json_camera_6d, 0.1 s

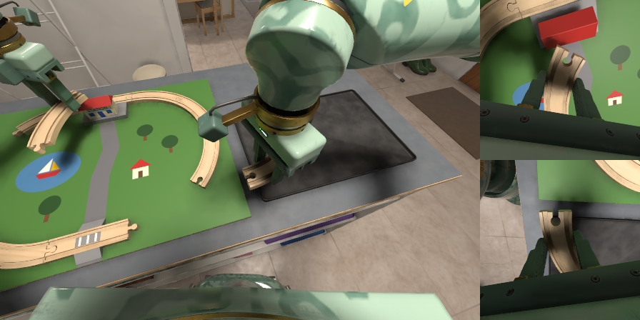R 50 12 321, 0 53 85, -53 -72 45, 40. L -397 -128 412, 0 53 85, 98 17 -11, 40. Base. Camera 1216, 0 -53 -85
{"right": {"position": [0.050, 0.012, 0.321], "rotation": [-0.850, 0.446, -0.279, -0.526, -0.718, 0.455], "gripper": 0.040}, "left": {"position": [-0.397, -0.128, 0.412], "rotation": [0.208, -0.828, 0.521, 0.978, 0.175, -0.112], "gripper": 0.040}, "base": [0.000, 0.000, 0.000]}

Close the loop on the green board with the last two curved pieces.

{"right": {"position": [0.049, 0.012, 0.320], "rotation": [-0.850, 0.448, -0.276, -0.526, -0.719, 0.455], "gripper": 0.030}, "left": {"position": [-0.398, -0.128, 0.411], "rotation": [0.207, -0.829, 0.520, 0.978, 0.174, -0.113], "gripper": 0.030}, "base": [-0.009, 0.031, -0.008]}
